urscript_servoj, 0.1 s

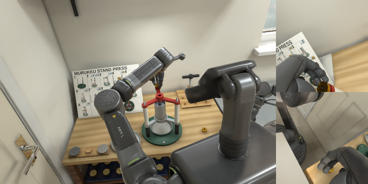R joints 68 100 -71 125 126 -71 -84, 262 -339 57, 0 1 -100, -18 98 1, 44, tips 15 17 124, 23 76 125, 6 76 125, -10 40 66, -21 39 59. L joints 112 7 -82 76 67 -90 69, 583 -51 248, 0 0 -100, -100 -1 0, 20, tips 16 -29 124, 24 -63 125, 6 -65 125, -10 -40 64, -21 -39 58. Torso joints 199. Base. Camera -173 287 794, 78 -23 -58, -36 -93 -11
servoj([1.1823, 1.7446, -1.2416, 2.1833, 2.1932, -1.2384, -1.4729]) # right
rq_move(138) # right
set_thumb([0.015, 0.017, 0.124]) # right
set_index([0.023, 0.076, 0.125]) # right
set_middle([0.006, 0.076, 0.125]) # right
set_ring([-0.010, 0.040, 0.066]) # right
set_little([-0.021, 0.039, 0.059]) # right
servoj([1.9588, 0.1149, -1.4331, 1.3307, 1.1633, -1.5645, 1.2022]) # left
rq_move(202) # left
set_thumb([0.016, -0.029, 0.124]) # left
set_index([0.024, -0.063, 0.125]) # left
set_middle([0.006, -0.065, 0.125]) # left
set_ring([-0.010, -0.040, 0.064]) # left
set_little([-0.021, -0.039, 0.058]) # left
set_torso([0.199])
set_base([0.000, 0.000, 0.0000])

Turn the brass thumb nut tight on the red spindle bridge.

servoj([1.1821, 1.7448, -1.2423, 2.1819, 2.1937, -1.2383, -1.4754]) # right
set_index([0.024, 0.076, 0.125]) # right
servoj([1.8838, 0.2138, -1.3359, 1.3570, 1.2804, -1.3619, 0.6713]) # left
rq_move(244) # left
set_thumb([0.017, -0.049, 0.117]) # left
set_index([0.022, -0.052, 0.122]) # left
set_middle([0.006, -0.054, 0.121]) # left
set_ring([-0.010, -0.040, 0.061]) # left
set_little([-0.020, -0.039, 0.055]) # left
set_base([0.000, 0.000, -0.0004])
